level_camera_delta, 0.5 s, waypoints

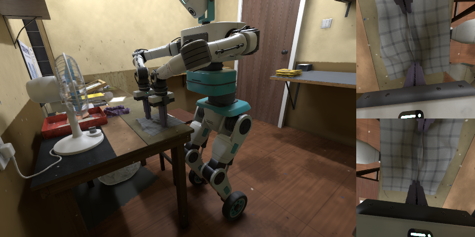R -202 368 952, 0 100 0, -78 0 -62, 2. L -96 368 823, 0 100 0, 77 0 64, 2. Base. Camera 1134, -2 38 93, 100 6 0

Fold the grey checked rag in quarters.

R509470506500503498501 L505469502501503499501 B500500500
